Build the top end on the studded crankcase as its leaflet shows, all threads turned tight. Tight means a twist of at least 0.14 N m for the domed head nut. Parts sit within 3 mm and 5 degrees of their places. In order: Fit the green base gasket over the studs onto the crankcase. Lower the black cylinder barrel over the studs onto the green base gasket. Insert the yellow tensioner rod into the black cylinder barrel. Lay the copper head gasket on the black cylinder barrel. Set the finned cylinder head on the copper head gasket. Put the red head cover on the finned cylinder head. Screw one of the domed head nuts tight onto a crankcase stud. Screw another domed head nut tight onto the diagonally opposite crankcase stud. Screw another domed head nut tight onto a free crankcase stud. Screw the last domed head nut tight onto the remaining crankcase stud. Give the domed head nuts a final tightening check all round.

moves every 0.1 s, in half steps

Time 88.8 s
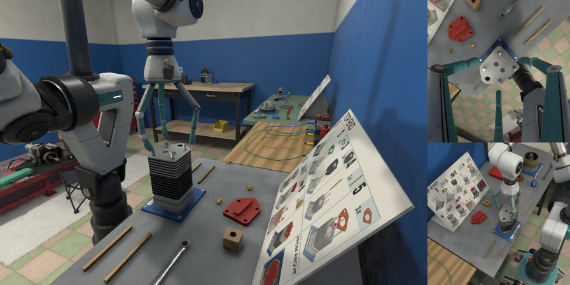C521 R469548383500600500401500515106t500441699i551530700m448530700e436461302

R500476504
hold
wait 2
R498500502500500498500
hold
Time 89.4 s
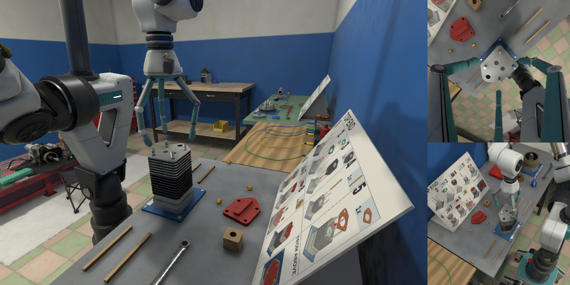C521 R469545383500600500401500514106t500441699i551530700m448530700e435460302

hold
R500498504
hold
hold
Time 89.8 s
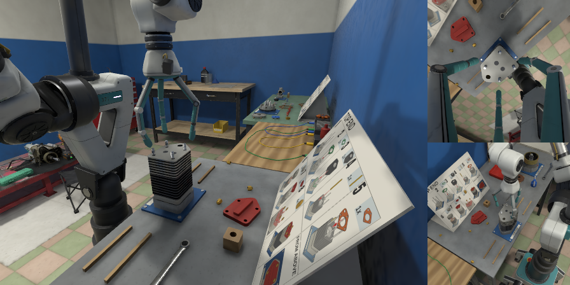C521 R469545383500600500401500514106t500441699i551530700m448530700e435460302

hold
R512490499498502500500t500501501i499499500m502499500
R529482495498504500500
R562484489500508500500t500501500
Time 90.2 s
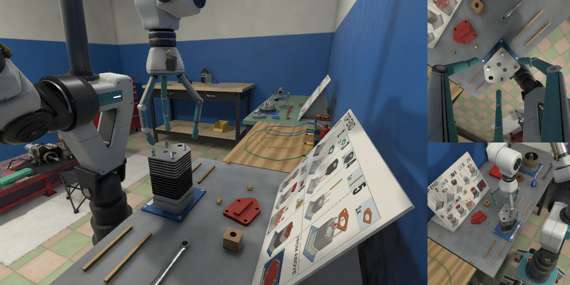C521 R472544382500600500401501516104t500442700i550529700m449529700e436460303

R591490483500512500500
R610496477500516500500e533516508
R616500476500518500500e537514515
R614512476500518498500
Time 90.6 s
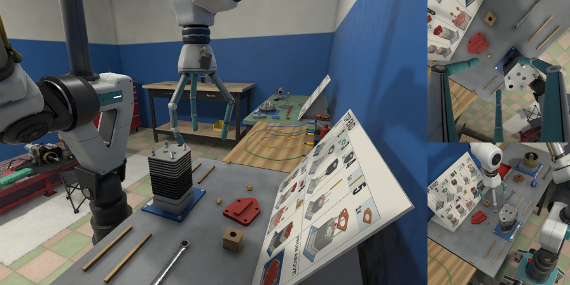C521 R492543378499600500403499526103t500442699i550529700m450529700e442463304

R608530477498518498500
R589560483498518498500
R566588488498518498500
R547606492500518498500e542542501
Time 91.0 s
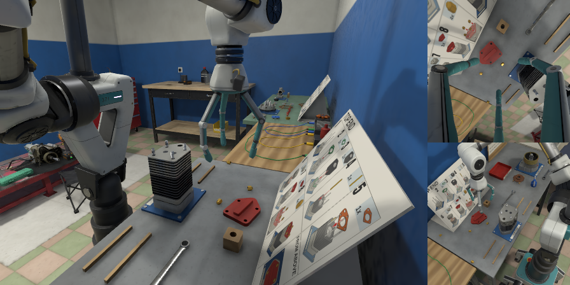C521 R508556374499600500407500537103t500442699i550529700m450529700e451468307

R537612492500516498500
R531614494500516498500
R527612497500516498500
R520592498500514498500
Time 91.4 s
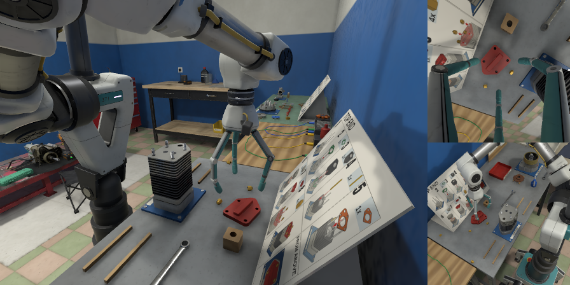C521 R514577373500600500411500546103t500442699i550529700m450529700e459477308

R514566500500510498500
R508534501
hold
R500502502
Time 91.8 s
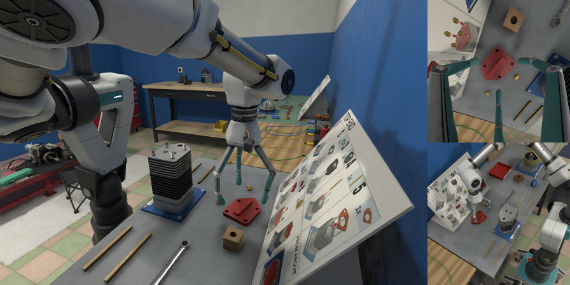C521 R516583373500600500413500549103t500442699i550529700m450529700e462481308

hold
R498498502
hold
hold
R500512502
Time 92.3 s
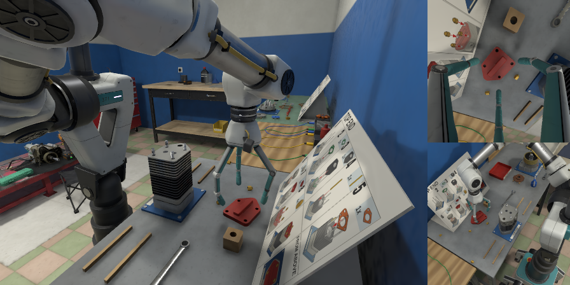C521 R515583373501600500413500549103t500442699i550529700m450529700e462481308

R500528502
R498542502e513516506
R498546502e513516506
R498540502e510518499
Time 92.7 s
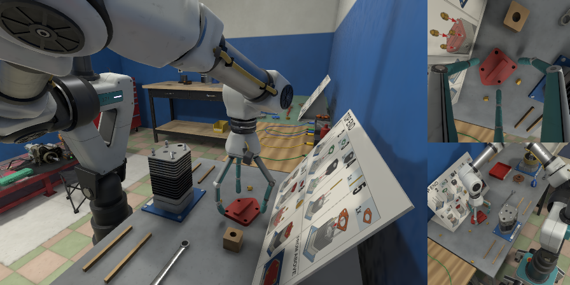C521 R515591372500600500413500549103t500442699i550529700m450529700e464483308

R500532502
R500518502
hold
hold
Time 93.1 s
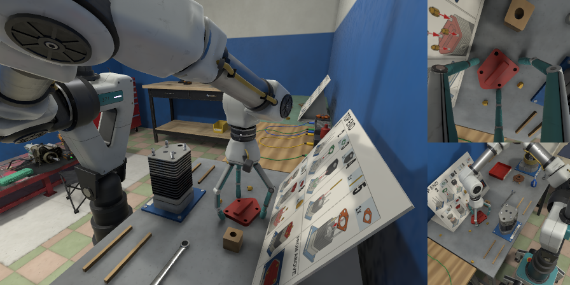C521 R515594372500600500413500549103t500442699i550529700m450529700e465485309

hold
Rt500503500i498499500m502499500
Rt500509500i493496500m507496500
R498498502t500512500i490494500m510494500
Rt500503500i496497500m504497500
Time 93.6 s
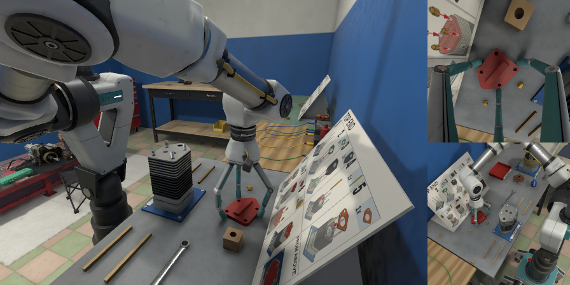C521 R515594372500600500413500549089t500450699i544526700m455526700e465485308

Rt500509499i488493499m512493499
Rt500517498i480488497m522487497
Rt500522497i475486495m527485495
Rt500520497
Rm526484495
hold
Ri476488496
hold
R500496504
R500484504
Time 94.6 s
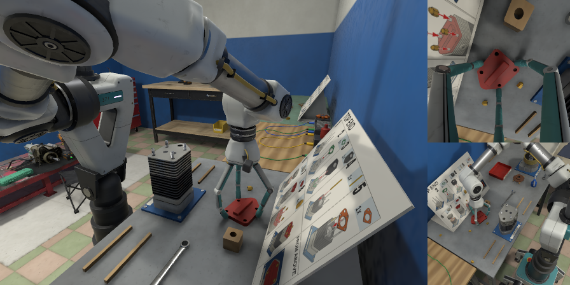C521 R515594372500600500413500549084t500453699i541524699m456526699e465485308

R500470504
R498460502
R496454501
R494450503
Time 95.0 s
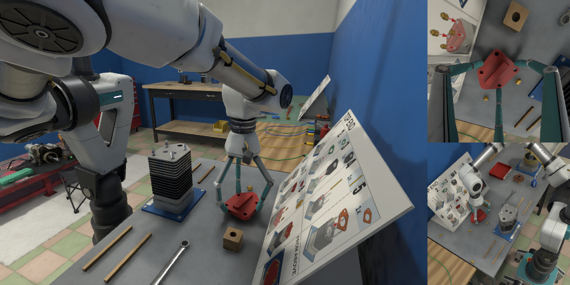C521 R515589372500600500413500549084t500453699i541524699m456526699e463483308

R491442505498496500500
R485424506498494502500
R479404507500492500500
R477390509500490500500
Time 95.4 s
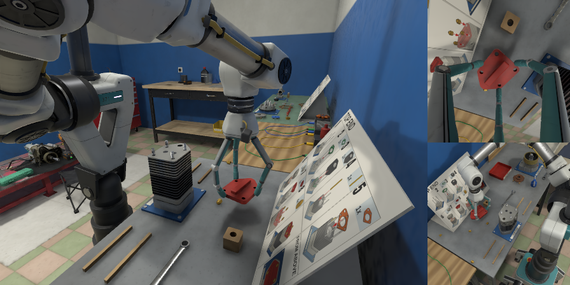C521 R514578373500600499412500547084t500453699i541524699m456526699e459477307

R473386509500490500500e460454497
R475386509500490502500e462456499
R472386511500490500500t500518498i476488496m525483496e462458501
R460394511500488500500e460464497
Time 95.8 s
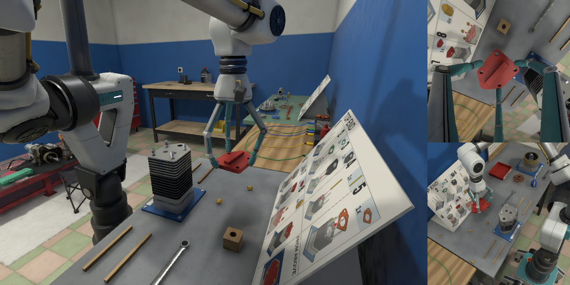C521 R508555374500600500408500540084t500453699i541524699m456525699e451468307

R444408515500488500500e457466493
R421438521500488502500e455474486
R402468526500488502500e456480483
R392488529500488500500
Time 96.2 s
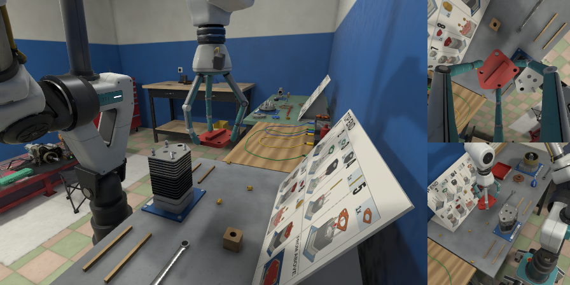C521 R495543377500600500406500533084t500453699i541525699m456525700e443462306

R388496529500490500500
R388498529500490500500
R392500527500490502500
R414508524500492502500e475490493
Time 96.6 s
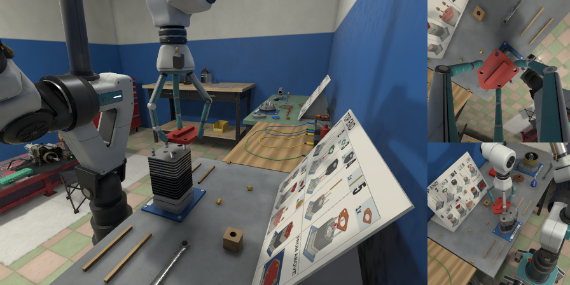C521 R475543382501600500404501527084t500453699i541525699m456525700e436460303

R442514517500494502500
R471512510
Rm527484495
R498500504
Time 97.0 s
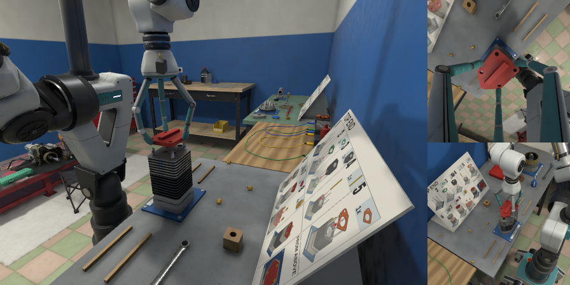C521 R468545384500600500403501524084t500453699i541525699m456525700e434458303

hold
hold
R500502502500498500500
R502506500500496500500
R502510500
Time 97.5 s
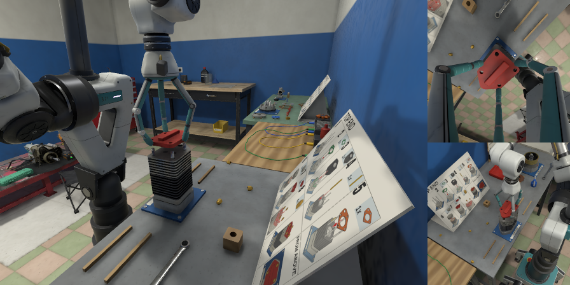C521 R468546384500600500403500523084t500453699i541525699m456525700e435459303

R500510500
R500510502
R498508504
R498508504
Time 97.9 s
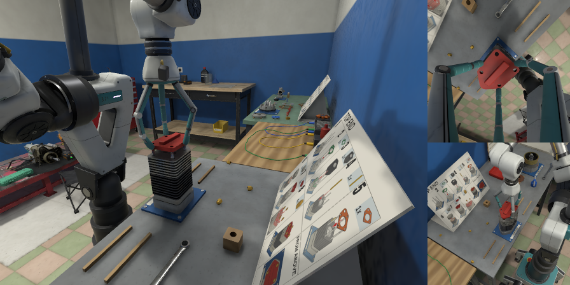C521 R468549383500600500403500522084t500453699i541525699m456525700e436460302

R498508504
R500512504
R500514502
R500514502
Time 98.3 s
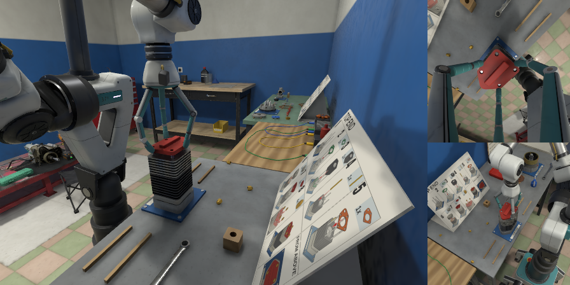C521 R468551383500600500403500522084t500453699i541525699m456525700e437461302

R500512502
R498508504
R498506504
hold
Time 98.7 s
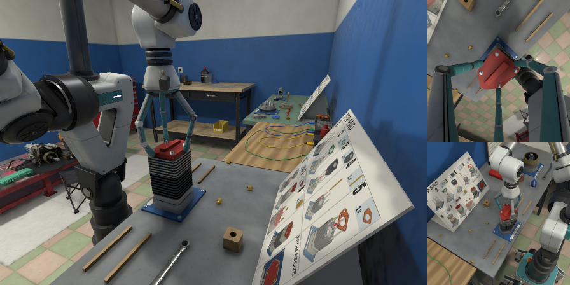C521 R468553383500600500403500522084t500453699i541525699m456525700e438461302

R500500502
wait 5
R498500504t499509499i488494498m514492498
Rt500501500i500500501m500500501
Rt500499500i501500500m499500500
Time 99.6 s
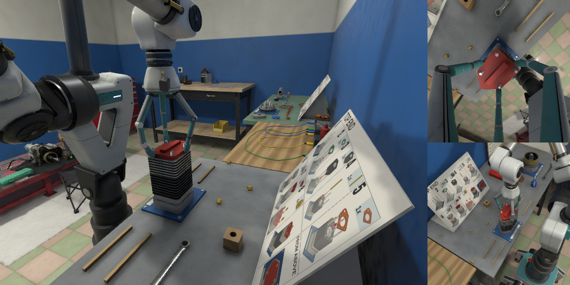C521 R468554383500600500403500522088t500451699i542525700m454526700e438462302

Rt500498500i501501500m499501500
Rt500498500i501501500m499501500
Rt500498500i502501500m498501500
Rt500494500i505502500m496502500
Rt500495501m497501500
Rm500500499
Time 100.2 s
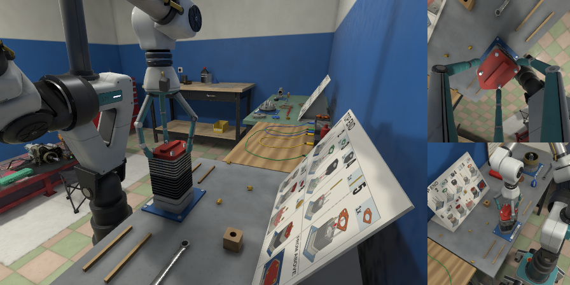C521 R468554383500600500403500522098t500444700i548528700m452528699e438461302

Rm501499500
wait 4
R500488504
R500472504
R500458504
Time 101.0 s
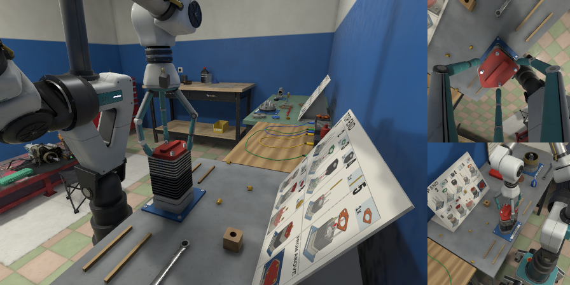C521 R468551383500600500403500522098t500444700i548528700m452527700e437461302

R498454502
R500462502
R498478502
R500490504
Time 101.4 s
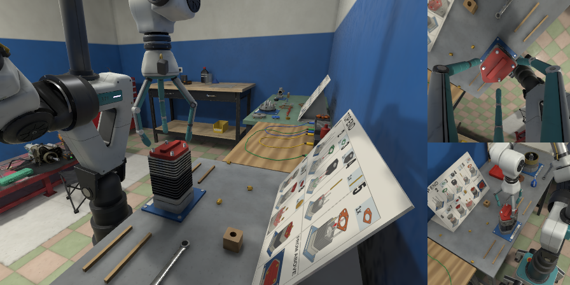C521 R468545383500600500403500522098t500444700i548528700m452527700e435460302

hold
hold
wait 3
R513492506500498500500t500505500i495497500m505498500e500498504
R533484512500494500500t500511500i490494500m510495500
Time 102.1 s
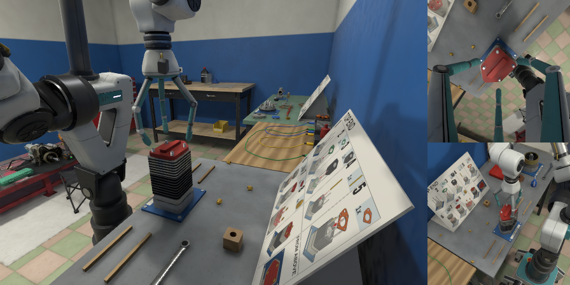C521 R469545384500600500402500522096t500445700i547527700m453527700e435459303

R568484520500490500500t500512500i490494500m510494500
R599492528498486500500t500512500i490494500m510494500
R619506533498482500500t500512500i490494500m510494500
R623518535500480500500t500512500i490494500m511494500
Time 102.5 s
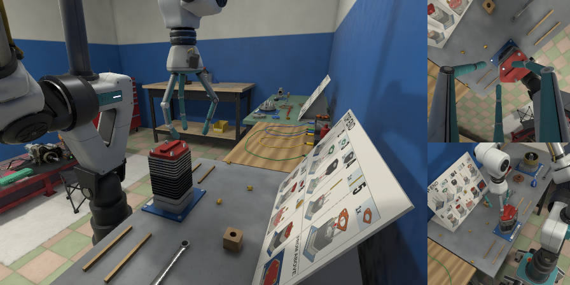C521 R485543387500600500401500514065t500461700i534520700m466520700e445461309

R613540534500482498500t500512500i489494500m511494500
R603562529500482498500t500513500i489494500m511494500e572540539
R590582525500482498500t500502500i499499500m502499500
R582594522500482498500t500514496i483490495m517490495
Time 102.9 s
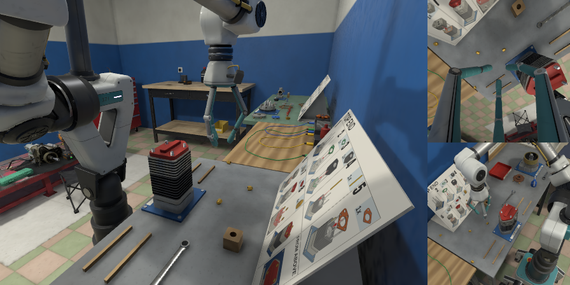C521 R504554393499600500400499502037t500476700i522513700m478513700e460468318

R574602521500482496500t500503500i498499500m502499500
R570606521500482496500i497498500m503498500
R564608520500482498500t500510497i487493496m513492496
R560606519500482498500t500499501i500500501m500500501
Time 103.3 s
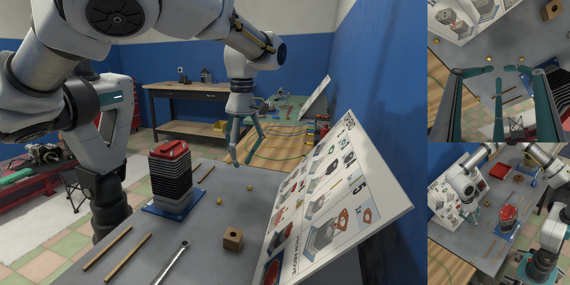C521 R516571396500600500400500492027t500480699i518510699m483510699e471480323

R550588516500486498500t500498501e541554527
R537564511500490498500e528540520
R519534508t500498500i504502501
hold
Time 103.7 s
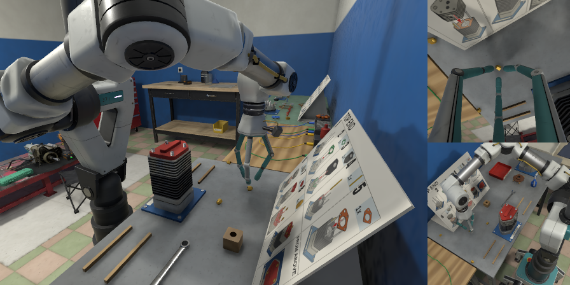C521 R525587398500600500401500483026t500480700i517510700m483510700e478488328

hold
hold
hold
R500498502
hold
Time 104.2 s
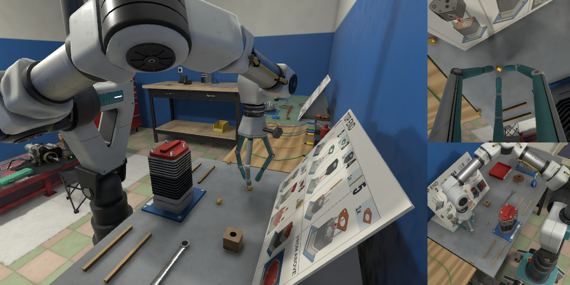C521 R526587398500600500401500483027t500480699i518510700m483510700e478488328

hold
R506510503498502500500
R512522503498504500500
R512528503
R508528503
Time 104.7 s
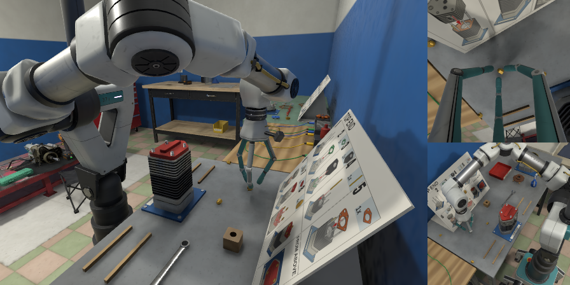C521 R527590398500600499401500485027t500480699i518510700m483510700e479490329

R502526502
R500522502
R500514502
hold
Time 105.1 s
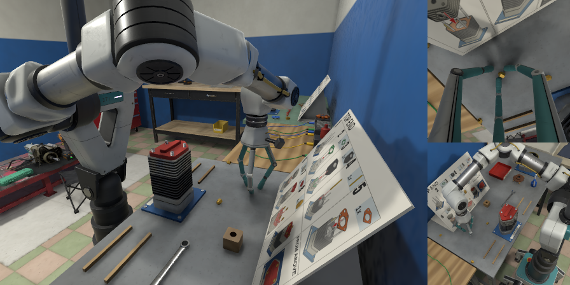C521 R528595398500600499401500485027t500480699i518510700m483510700e480493329

hold
Rt500502500i497498500m502499500
Rt500504500i495497500m504497500
Rt500504500
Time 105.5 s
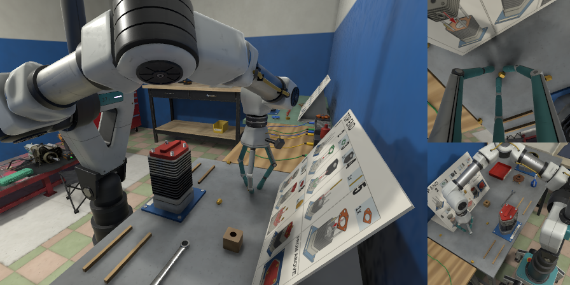C521 R528595398500600499401500485021t500483699i515508700m485508699e480493329

Rt500504500i495497500m504498500
Rt500504500i496498500m504498500
Rt500504500
Rt500502499i495497498m505497498
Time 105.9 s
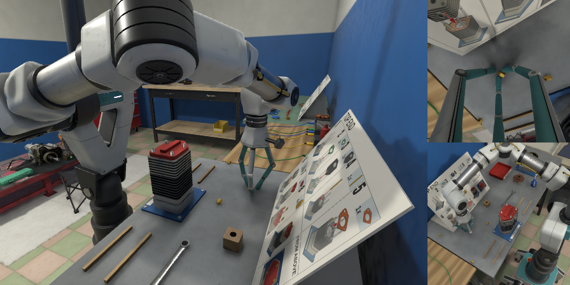C521 R528595398500600499401500485015t500487699i513507700m487507700e480493329

Rt500501499
hold
hold
R498486504
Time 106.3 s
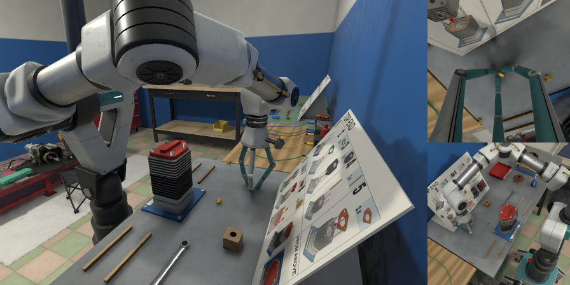C521 R528595398500600499401500485013t500488698i512505699m488505699e480493329

R498474504
R497462506
R495462505500498498500
R493468509501488494500
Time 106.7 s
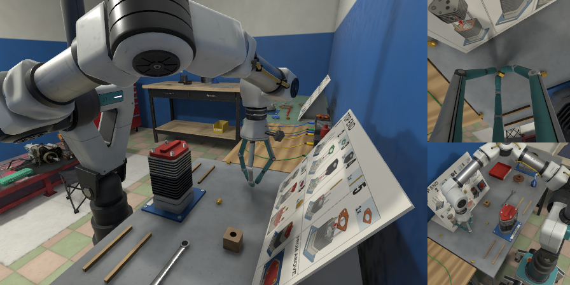C521 R528589399501600500401501484013t500488698i512505699m488505699e479490329

R490476513503474490500
R486484514506456483500
R484488516509442477500
R482488518511434473500
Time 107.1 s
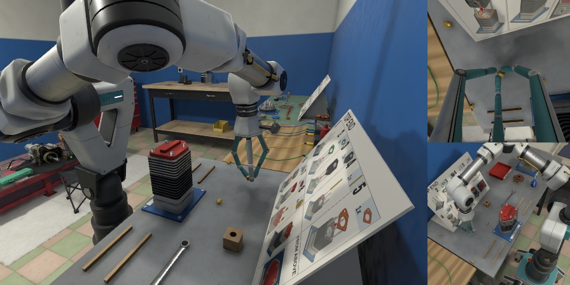C521 R526586401512599506411513457013t500488698i512505699m488505699e476488324

R479490520515430476500e475516441
R481490520519430478500
R482494518521430480500
R484496516523432481500
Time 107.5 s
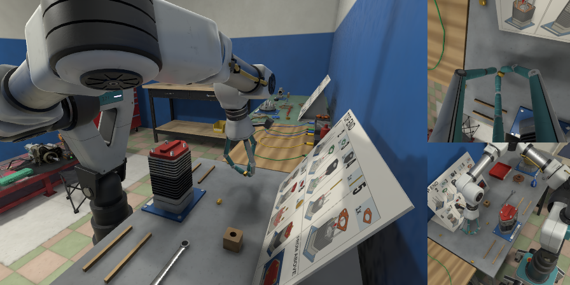C521 R524585405519596521436529429013t500488698i512505699m488505699e471492313

R487500510526434481500
R489508505539452477500
R488518501554472474500
R489526493564490472500
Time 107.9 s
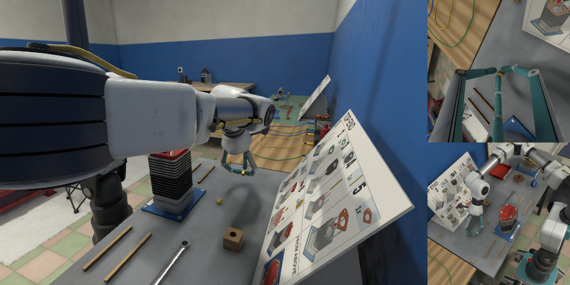C521 R521586409522582553469558425013t500488698i512505699m488505699e463510296

R489530491568496472500e387674400
R491532489568500472500e380682425
R495530491562502473500e383680453
R497528492543502481500
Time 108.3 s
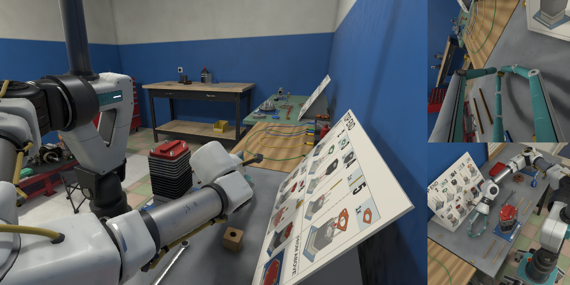C521 R521589408533550580481587454013t500488698i512505699m488505699e444541281

R499524496524502489500
R500520502511500495500
R499518506
R500512504
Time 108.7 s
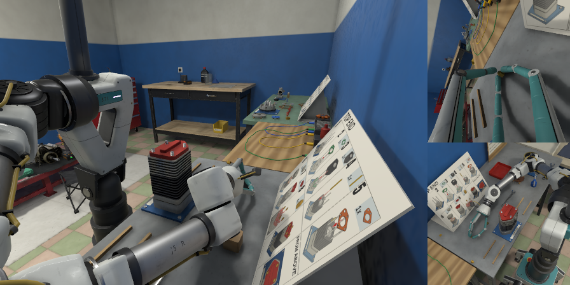C521 R521593408535542584484591461013t500488698i512505699m488505699e436554281

hold
hold
hold
hold
Rt500499500i497501499m503500499
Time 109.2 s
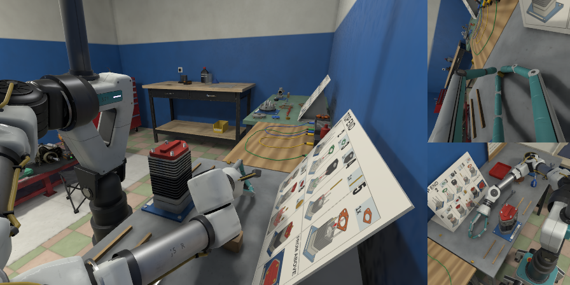C521 R521593408535542584484591461013t500488698i512505699m488505699e436555282

Rt500495501i501503500m499503500
Rt500492501i505505500m495505500
Ri505505501m495505501
Ri505503501
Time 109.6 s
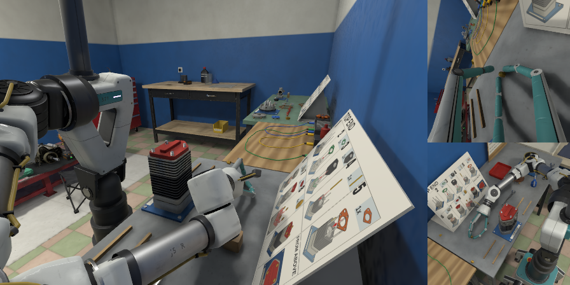C521 R521593407535542584484591461025t500480699i516509699m484509699e436555281

hold
R500498504i502502500
Ri502502500m498502500
R500496504
R498494504m498502500
R499488506487500504500i501502501m498502501
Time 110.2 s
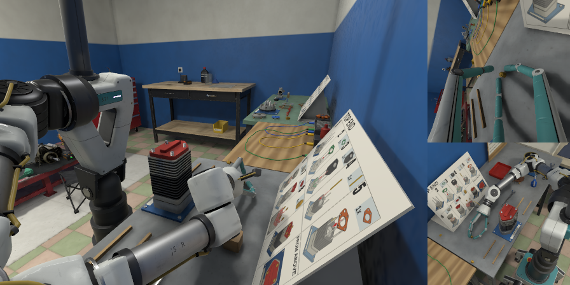C521 R521593408535543583483590460029t500480699i519510699m482510699e436554281

R501484510470500512500i500501500m500501500
R502480514453500518500i499500500m501500500
R504482517445500523500m501499500
R504484513439500525500i499499500
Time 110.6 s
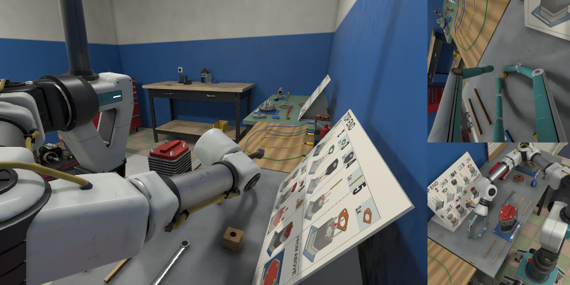C521 R521592409528567568474574438028t500480699i518511700m482511699e451530285

R505488511439502525500
R505492511439502525500
R503498510439500525500
R503500512438500527500
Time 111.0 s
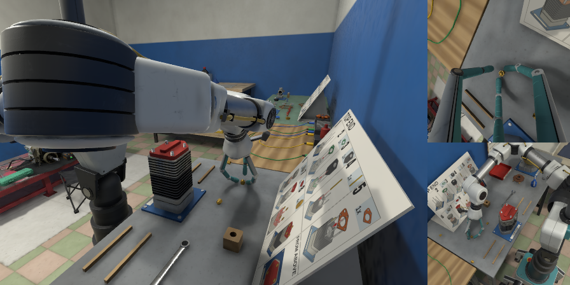C521 R521592408518589542466545418028t500480699i518510700m482510700e468506302

R503504512438500527500
R503504510443500523500
R501504510449500518500
R499504506466500512500
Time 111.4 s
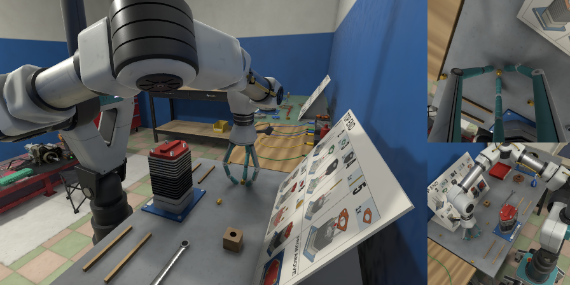C521 R521594408503600507462508408028t500480699i518510700m482510700e480495327

R498500504483500506500
hold
hold
hold
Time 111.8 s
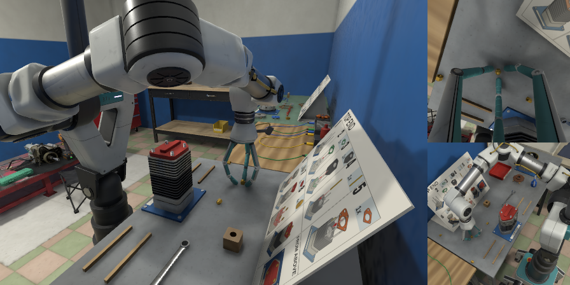C521 R521594407500600500462500408028t500480699i518510700m482510700e482494332

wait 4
R500500504
hold
R500500502
R500500502
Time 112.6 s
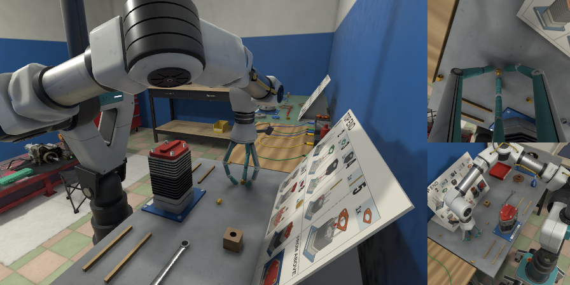C521 R521595407500600500462500408028t500480699i518510700m482510700e482494332

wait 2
Rt500504500i496498500m504498500
R502500502i496497500
Rt500504500i496497500m504497500
Rt500504500i496497500m504497500
